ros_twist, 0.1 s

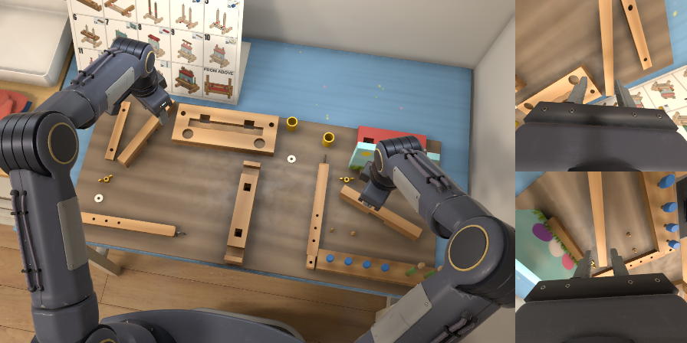R 487 -268 105, 0 0 -100, -92 38 0, 34. L 603 251 105, -1 0 -100, 56 83 -1, 50. Base. Camera 110 -91 1166, 34 7 -94, 18 -98 -1

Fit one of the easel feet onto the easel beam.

right_twist: {linear: {x: 0.000, y: 0.000, z: 0.000}, angular: {x: 0.00, y: 0.00, z: 0.00}}
right_gripper: {position: 0.034}
left_twist: {linear: {x: 0.026, y: 0.033, z: 0.004}, angular: {x: 0.02, y: -0.06, z: 0.53}}
left_gripper: {position: 0.050}
cmd_vel: {linear: {x: 0.000, y: 0.000}, angular: {z: 0.00}}
